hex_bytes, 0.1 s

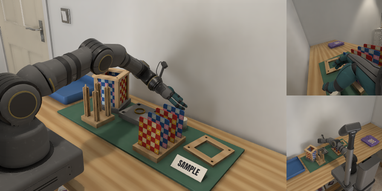R 164 435 905, 82 57 4, 5 0 -100, 54, tips 12 6 104, 18 73 106, 4 73 105. Base. Camera 559, 1 41 91, 100 -3 0

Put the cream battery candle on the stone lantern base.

7B6804835800800800540800800800800800800800800800800800800
